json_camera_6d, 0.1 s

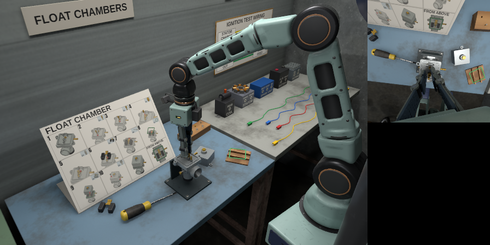R 8 92 944, 3 86 51, 42 -48 77, 16. Base. Camera 719, -3 -86 -52
{"arm": {"position": [0.008, 0.092, 0.944], "rotation": [-0.908, -0.190, 0.373, 0.417, -0.477, 0.774], "gripper": 0.016}, "base": [0.000, 0.000, 0.000]}

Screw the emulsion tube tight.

{"arm": {"position": [0.007, 0.094, 0.941], "rotation": [-0.999, 0.035, 0.004, -0.014, -0.514, 0.858], "gripper": 0.016}, "base": [0.000, 0.000, 0.000]}
